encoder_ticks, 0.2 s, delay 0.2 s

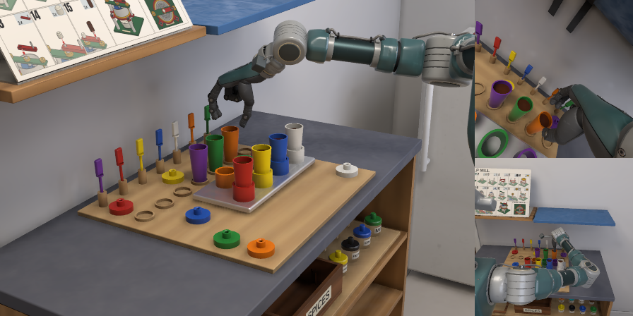R joints 57 49 -53 85 47 -56 29, 693 -264 119, 17 1 -99, 98 6 17, 50, tips 15 14 125, 24 79 126, 6 79 126, -10 40 66, -21 39 60. Torso joints 691. Base. Camera -54 961 613, 47 -79 -38, -86 -50 -2
2701,2608,1443,3014,2586,1412,2376,50,15,14,125,24,79,126,6,79,126,-10,40,66,-21,39,60,691,0,0,2048

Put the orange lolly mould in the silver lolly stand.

2674,2606,1425,3002,2559,1457,2392,46,15,17,125,24,76,126,6,76,126,-10,40,66,-22,39,59,691,0,0,2048
